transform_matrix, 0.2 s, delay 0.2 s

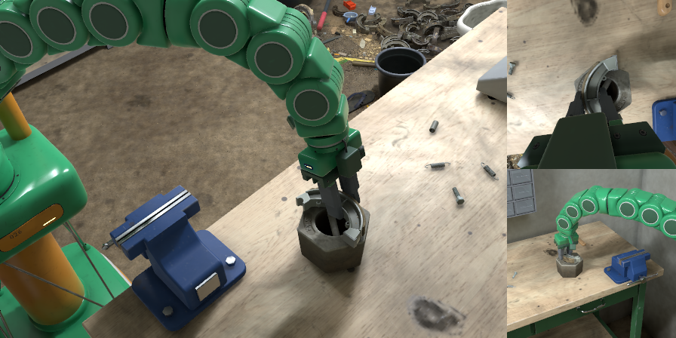R 748 422 98, 25 1 -97, 0 -100 0, 31. Camera 1116 -18 763, -57 42 -71, 67 73 -11
matrix: 0.968 0.004 0.251 0.748 0.002 -1.000 0.006 0.422 0.251 -0.005 -0.968 0.098; gripper: 0.031

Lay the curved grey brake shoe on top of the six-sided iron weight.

matrix: 0.968 0.004 0.252 0.748 0.003 -1.000 0.005 0.422 0.252 -0.005 -0.968 0.089; gripper: 0.027
